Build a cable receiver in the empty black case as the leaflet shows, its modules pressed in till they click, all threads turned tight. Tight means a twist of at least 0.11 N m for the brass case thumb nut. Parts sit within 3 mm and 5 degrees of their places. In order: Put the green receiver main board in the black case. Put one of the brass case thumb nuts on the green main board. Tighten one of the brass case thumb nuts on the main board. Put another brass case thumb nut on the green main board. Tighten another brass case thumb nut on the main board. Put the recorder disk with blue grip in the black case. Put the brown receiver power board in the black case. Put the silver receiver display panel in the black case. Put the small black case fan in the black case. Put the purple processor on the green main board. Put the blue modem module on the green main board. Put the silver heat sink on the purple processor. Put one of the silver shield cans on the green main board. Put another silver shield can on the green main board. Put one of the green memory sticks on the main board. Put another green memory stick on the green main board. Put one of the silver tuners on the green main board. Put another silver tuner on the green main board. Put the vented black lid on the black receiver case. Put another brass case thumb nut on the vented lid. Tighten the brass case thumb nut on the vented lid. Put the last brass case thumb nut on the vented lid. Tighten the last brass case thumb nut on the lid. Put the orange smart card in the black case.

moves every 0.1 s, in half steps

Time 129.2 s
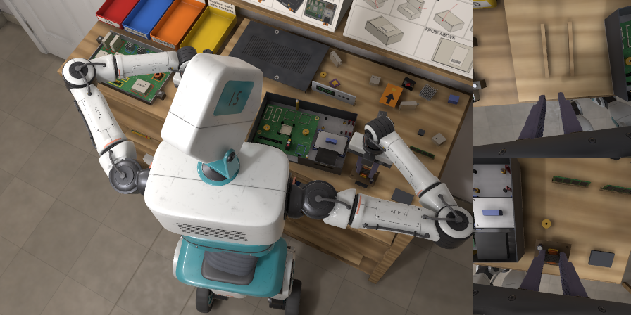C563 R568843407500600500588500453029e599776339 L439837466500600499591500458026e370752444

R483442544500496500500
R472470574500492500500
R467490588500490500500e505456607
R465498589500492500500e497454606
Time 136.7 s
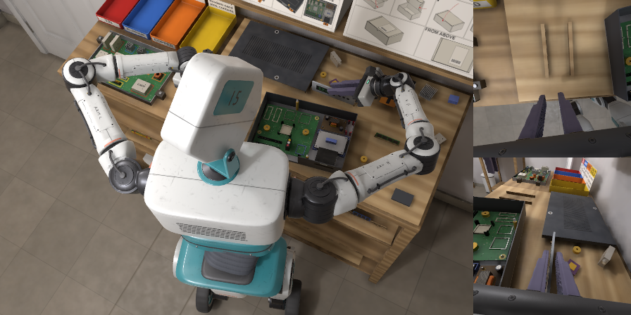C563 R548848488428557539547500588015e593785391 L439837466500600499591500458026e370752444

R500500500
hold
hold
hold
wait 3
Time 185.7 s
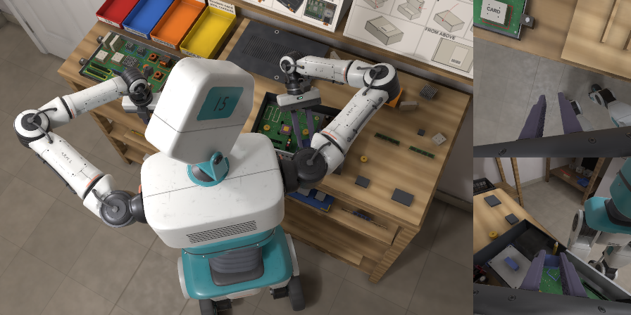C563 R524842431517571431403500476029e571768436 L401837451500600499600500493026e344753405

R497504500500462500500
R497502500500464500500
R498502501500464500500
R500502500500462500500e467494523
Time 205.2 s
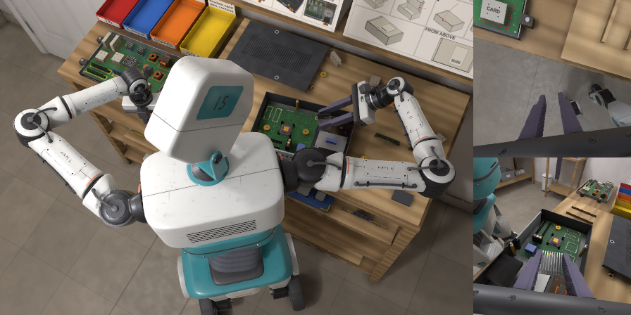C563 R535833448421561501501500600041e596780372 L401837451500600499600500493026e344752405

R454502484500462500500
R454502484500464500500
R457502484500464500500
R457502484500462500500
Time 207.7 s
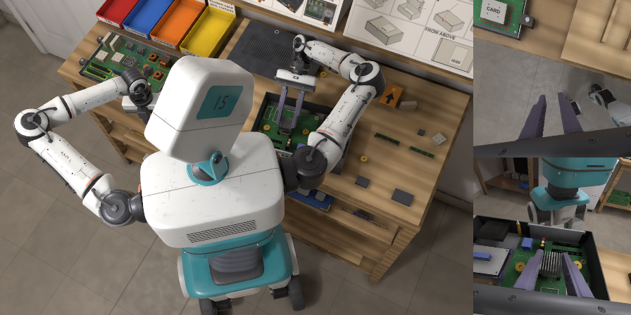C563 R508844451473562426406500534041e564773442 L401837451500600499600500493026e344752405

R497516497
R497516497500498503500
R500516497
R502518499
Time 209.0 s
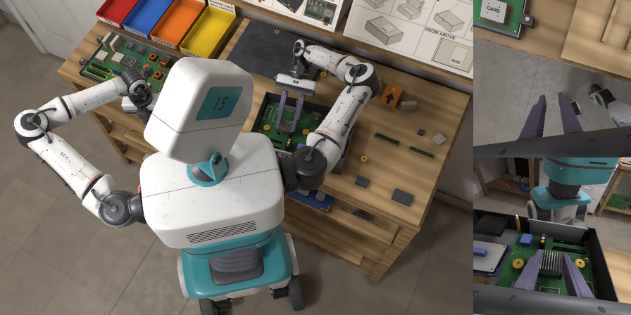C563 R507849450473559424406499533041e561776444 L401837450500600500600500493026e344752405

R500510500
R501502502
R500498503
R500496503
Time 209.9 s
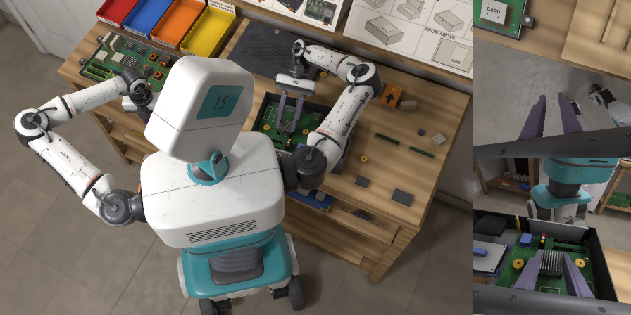C563 R507849450473560425406499533041e562776443 L401837451500600499600500493026e344752405

hold
hold
hold
hold
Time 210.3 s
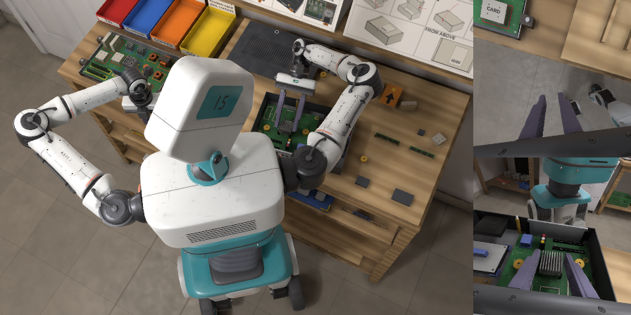C563 R508848450473561425406500533051e562775443 L401837451500600499600500493026e344752405

R500492500
R499476498
R494470490
R485474473e515480490 Le500502500
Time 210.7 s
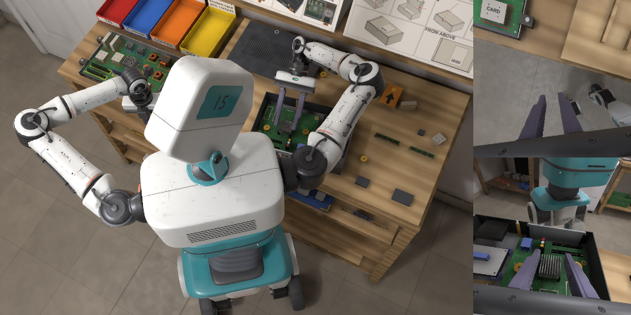C563 R507844449473561426406500534051e564773442 L401837451500600499600500493026e344752405

R474476451500500500491e521482484
R462472429e527484479
R485472434504504499500e541478465
R532476461513508497500
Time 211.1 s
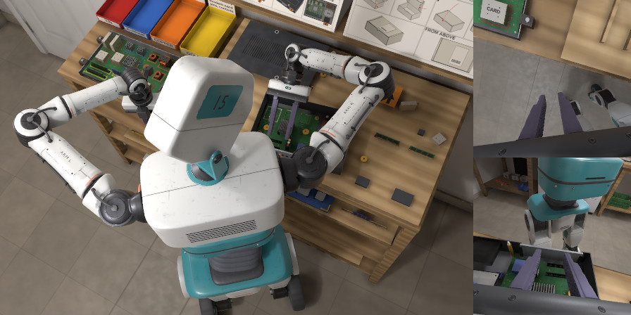C563 R502838437473563427406500534042e570768437 L401837451500600499600500493026e344752405

R573484484516512494500
R595494497519514491500
R605504502522514489500
R606506503524514487500
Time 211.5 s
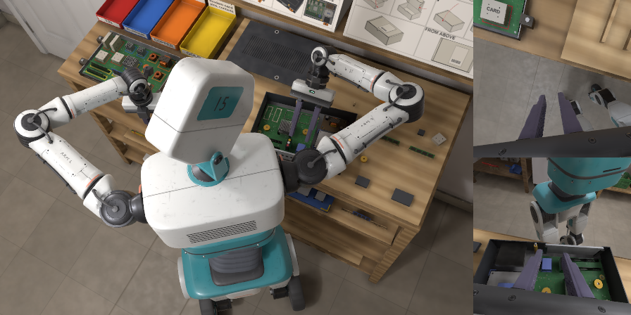C563 R521837435470575441410499544042e587769417 L401837451500600499600500493026e344753405

R607506505522514486500
R609506506522514486500
R609506506522514486500
R609506503521514484500
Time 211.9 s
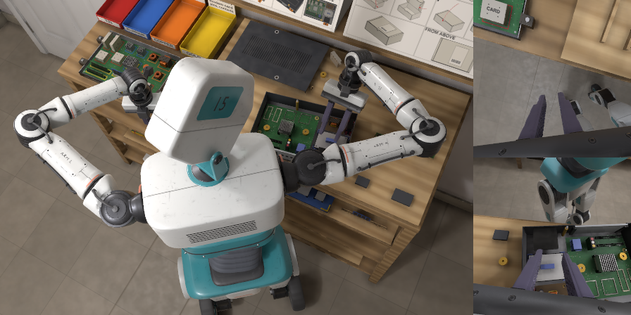C563 R545838436472587459416498554042e595775395 L401837451500600499600500493026e344753405

R610506505520512483500
R610506505520512483500
R610510505521514482500
R612516504520514480500
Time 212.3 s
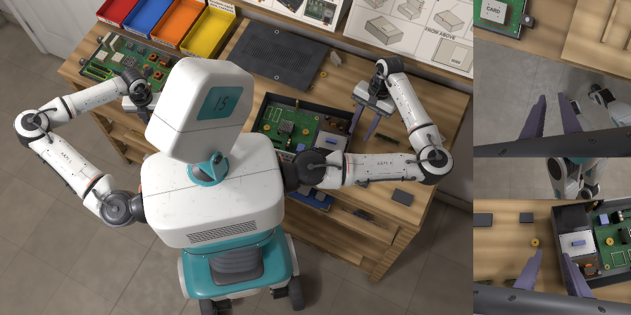C563 R569840437479595477422499563042e597781378 L401837451500600499600500493026e344753405

R613518505518514481500
R613518505518514481500
R612516504519514479500e493514461
R612516504519514479500e491516463
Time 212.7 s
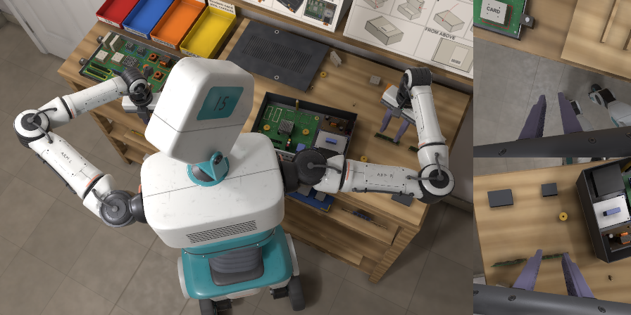C563 R593843437491599492430499571042e595784368 L401837451500600499600500493026e344752405

R612516504519514479500e492510467
R612516504517514477500e493510474
R612516504516516478500e494506478
R609514503516516478500e497504487
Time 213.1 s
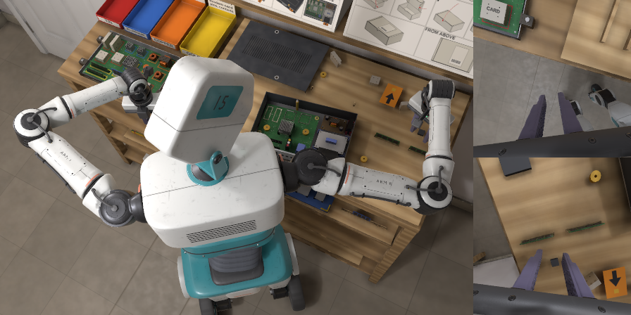C563 R618847438506600506439499579042e594786362 L401837451500600499600500493026e344752405

R590516503513512481500e496506490
R558524503508506488500e499506498
R528522502503502492500
R510510502
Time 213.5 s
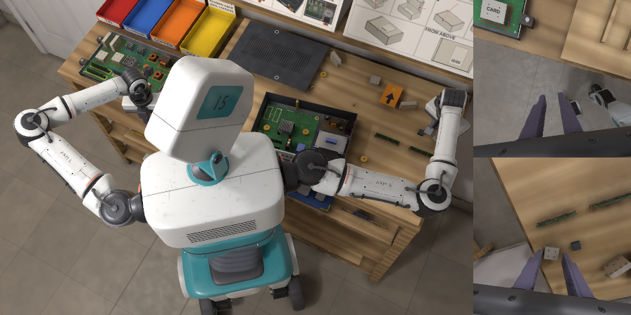C563 R632851438516598511443500582042e593787360 L401837451500600499600500493026e344752405

hold
hold
R501510502
R504520502500502500500
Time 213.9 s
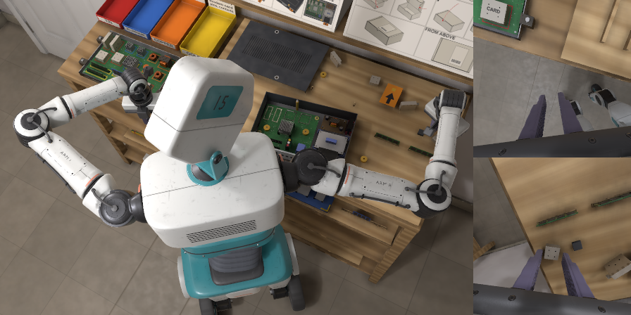C563 R632853438517598511443500582042e594787361 L401837451500600499600500493026e344752405

R504522502
R501520502
R501512502
hold
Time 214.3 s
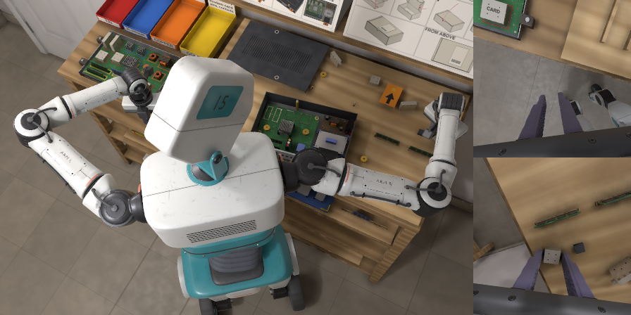C563 R633857439517598511444500583042e594787361 L401837451500600499600500493026e344752405

hold
R500500500502500499460
R500500500502500499460
R500500500500500500460
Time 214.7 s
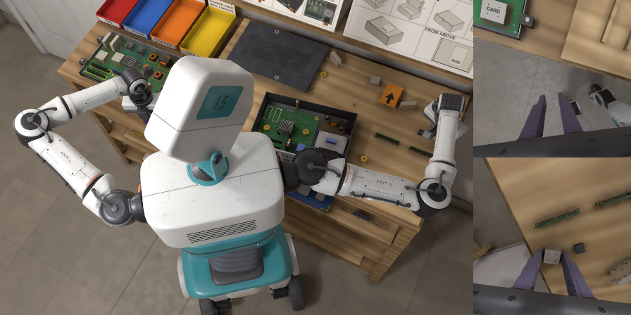C563 R633857439518598512444500583041e594787361 L401837451500600499600500493026e344752405

R500500500500500500460
hold
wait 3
R498498501
R485488505500494500500
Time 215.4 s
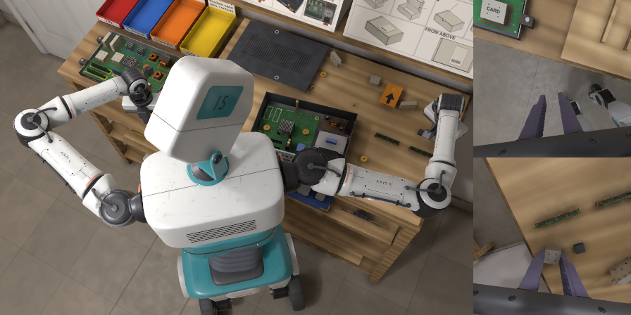C563 R633857439518598512444500583031e594787361 L401837451500600499600500493026e344752405

R467476508500488500500e498506494
R440472513498480501500
R415470521500472503500
R402470524500468500500e499498496
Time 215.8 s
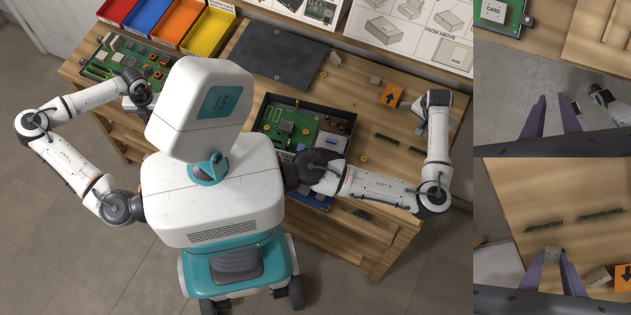C563 R620851442515598514432500573031e593786359 L401837451500600499600500493026e344752405

R399470524500468500500e501498504
R399472524500468503500e504496510
R399472524500466503500e504498517
R400470526498466501500e508492527
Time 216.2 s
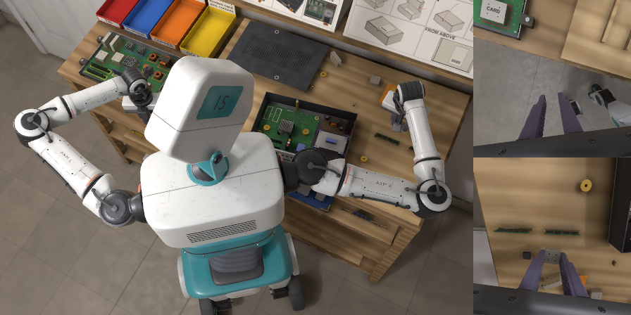C563 R597844447512598518416500554031e594786360 L401837451500600499600500493026e344752405

R399470524498468501500e509492532
R399476524498474501500
R399484524501480502500
R398494523
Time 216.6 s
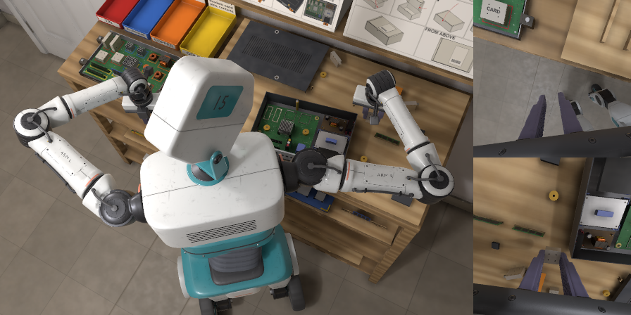C563 R575839453508598520407501536031e596783370 L401837451500600499600500493026e344752405

R398502523500496503500
R399510524
R398516525
R398518523
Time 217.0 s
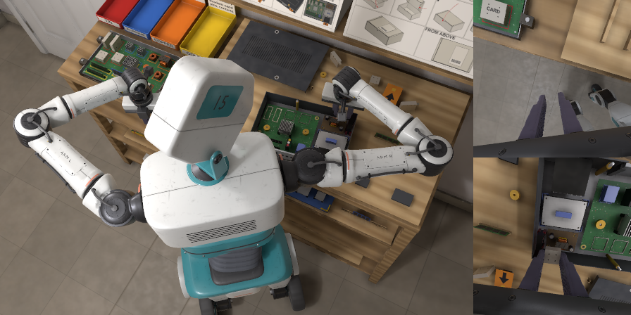C563 R552841458508598519406500534031e596776388 L401837451500600499600500493026e344752405

R401518523
R402520524
R408520522e459472602
R434522515e465480573
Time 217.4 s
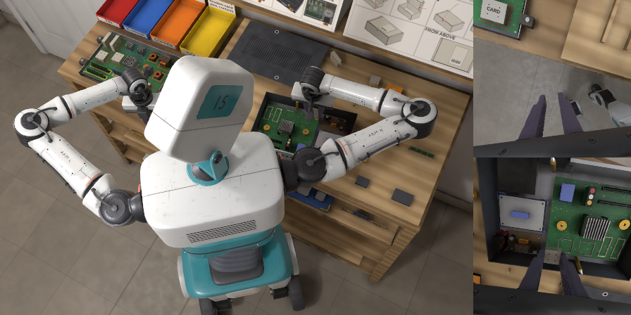C563 R530845463508598519406501534031e589769412 L401837451500600499600500493026e344752405

R463524509e479494540
R484516503e492502515
Re497498503
hold
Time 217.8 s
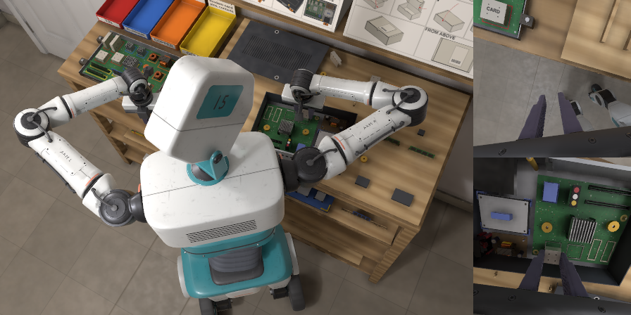C563 R525848464507598520406500534031e586768418 L401837451500600499600500493026e344752405

hold
R502512499
R502522496499500498500
R500522497
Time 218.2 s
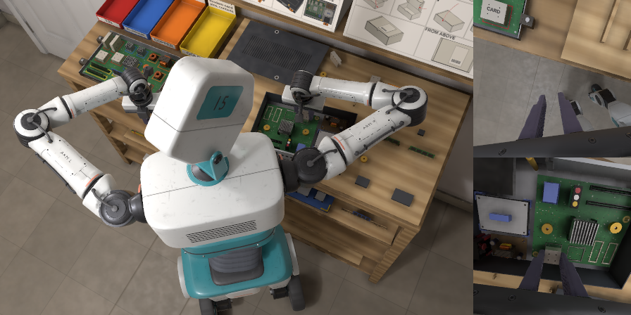C563 R525851463507598519406500534031e586769418 L401837451500600500600500493026e344752405

R500516500
R502518499
R500520497
R502526496500500500500
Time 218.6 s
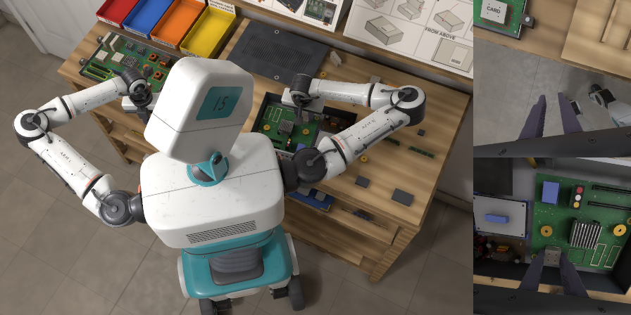C563 R525853463508598520406500534031e586769419 L401837450500600500600500493026e344752405

R500532494
R500538494
R502540493
R502540493
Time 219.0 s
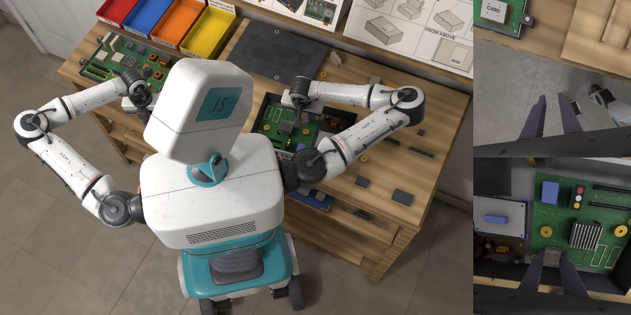C563 R525854463508597522406500534032e586770419 L401837450500600500600500493026e344752405

hold
hold
hold
R502522496
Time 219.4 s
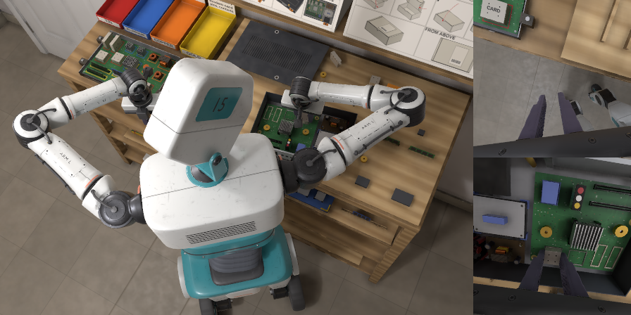C563 R525854463508597522406500534031e586770419 L401837450500600500600500493026e344752405

R502508499
R500500500
R500496500
R500494500
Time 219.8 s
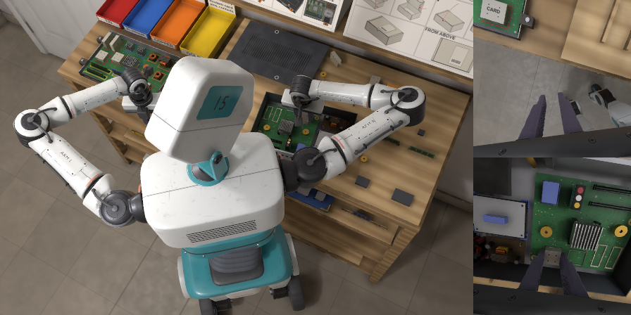C563 R525854463508598520406500534031e586770418 L401837451500600499600500493026e344752405

hold
hold
R500494500497500500510
R500494500497500500509
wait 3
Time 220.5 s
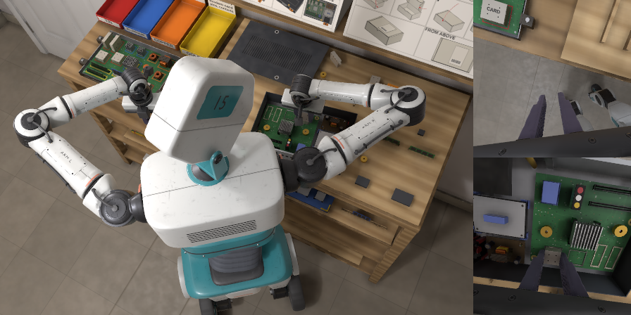C563 R525854463507598520406500534031e586770419 L401837451500600499600500493026e344752405

hold
hold
hold
R502494499
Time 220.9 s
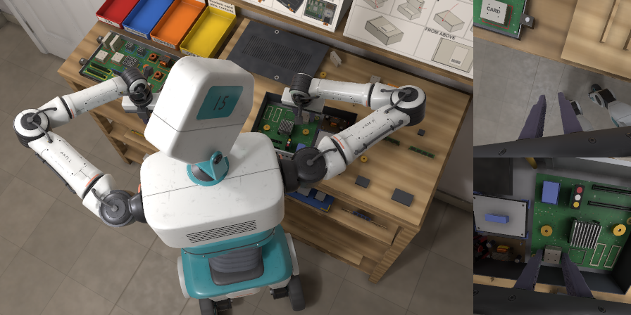C563 R525853464508598519406500534040e586770419 L401837451500600499600500493026e344752405

R502480499500500500500
R504474499498504501500
R513480497496510501500
R524484495494520502500
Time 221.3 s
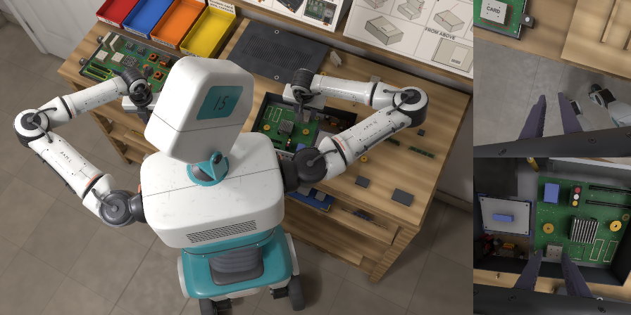C563 R527848463508598518407501537040e587769417 L401837451500600499600500493026e344752405

R534482494493528504500
R540480491491532505503
R542482490490534506500
R542482493490534506500
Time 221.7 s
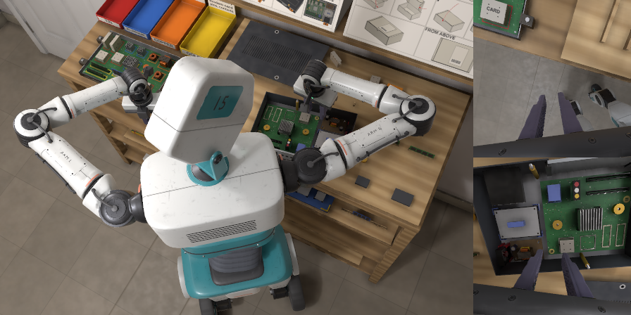C563 R535844461507599509419500558044e590770410 L401837451500600499600500493026e344752405

R539482496491536505500
R530486495492534507500
R523490499494534508500
R515496502494536508500
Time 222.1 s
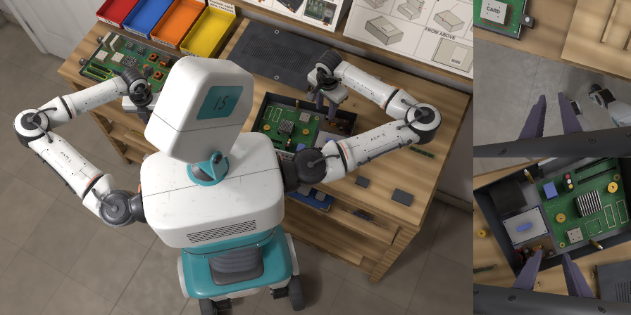C563 R542841461502600502437500578043e592771405 L401837451500600499600500493026e344752405

R507500505494534508500
R502502506495534507500
R501502507495534507500
R501502507497534508500
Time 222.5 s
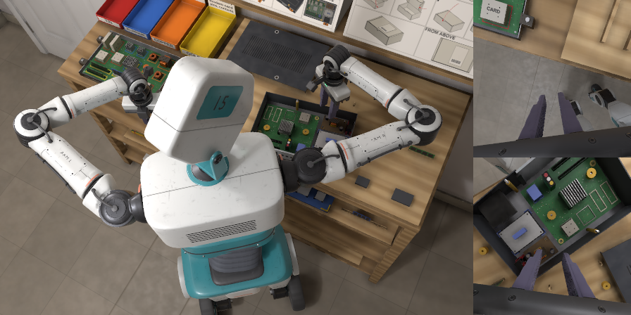C563 R543841462496600498461501592043e592771405 L401837451500600499600500493026e344752405

R501500507498534510500
R501500507498536510500
R502502509498536510500
R502502509499534508500
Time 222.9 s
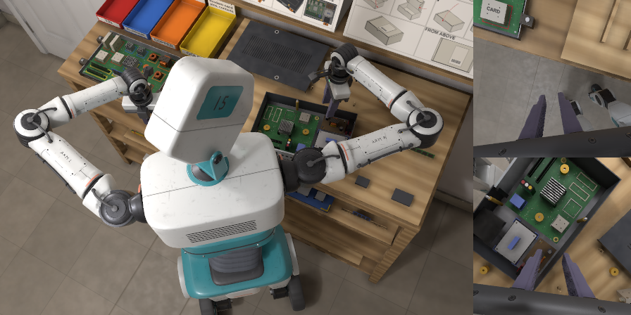C563 R543841463488599498487500599043e593772402 L401837451500600499600500493026e344752405

R502500509501534510500
R502500509501534510500
R502500511501534510500
R502500511502534509500
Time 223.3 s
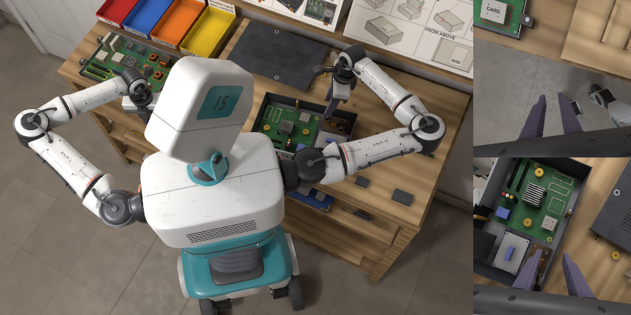C563 R544841466481598502514500599043e594773399 L401837451500600499600500493026e344752405

R502502511502536509500
R502502509502534509500
R504500510504534510500
R503500513505534509500
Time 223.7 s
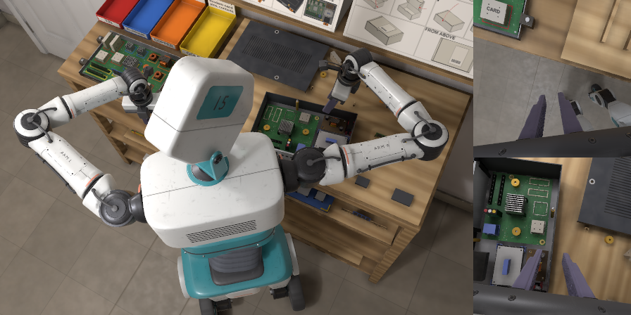C563 R544841468475596510540500592043e595774394 L401837451500600499600500493026e344752405

R503500513505534509500
R502500511507534508500e502512475
R505500512507536508500e502514472
R505500512507536508500e502512475
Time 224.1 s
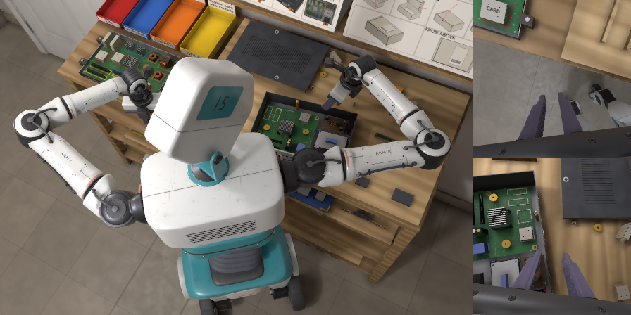C563 R545842471474594522563500577043e596776389 L401837451500600499600500493026e344752405

R505500512507534508500
R505500512508534506500
R506500513508534506500
R506500513508534506500
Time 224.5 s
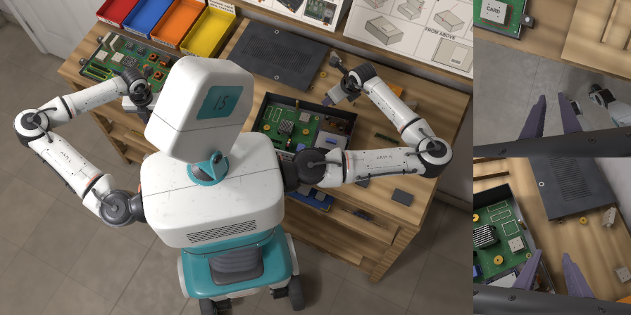C563 R546842474476591534582500558043e597778384 L401837451500600499600500493026e344752405

R508500512508534503500
R508500512508536503500
R508500512510536505500
R508500512510534505500
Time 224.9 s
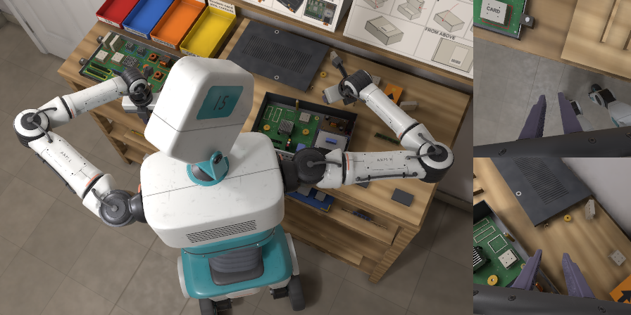C563 R548842476484588545594500533043e597778381 L401837451500600499600500493026e344752405

R509500511510534502500
R509500511508536501500e501504502
R509500511510536502500e498504510
R510498512511534501500e498498515
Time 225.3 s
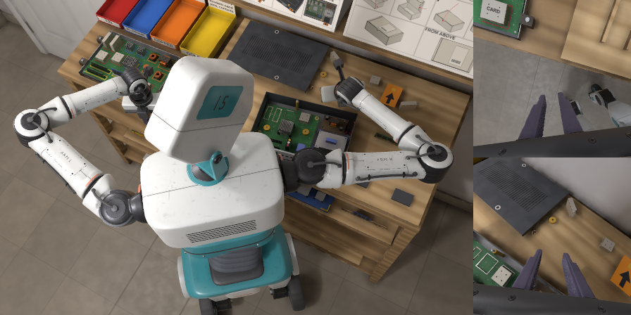C563 R550841479496584554600500507043e597779382 L401837451500600499600500493026e344752405

R510500512510534499500e500494521
R517508507508536501500e498496523
R528520505510536499500
R548534506509534498500
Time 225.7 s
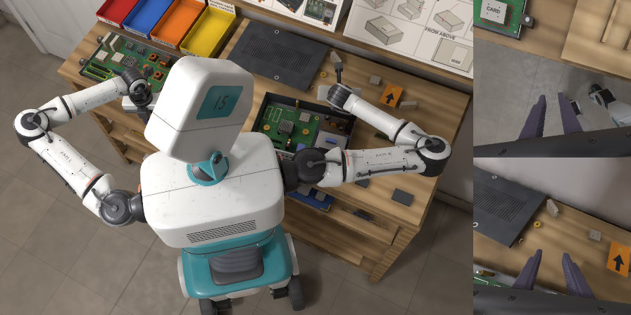C563 R554843481512580559598500480043e596778386 L401837451500600499600500493026e344752405

R567542513506530498500
R583534528502522499500
R586514547500512500500
R587502557500506500500
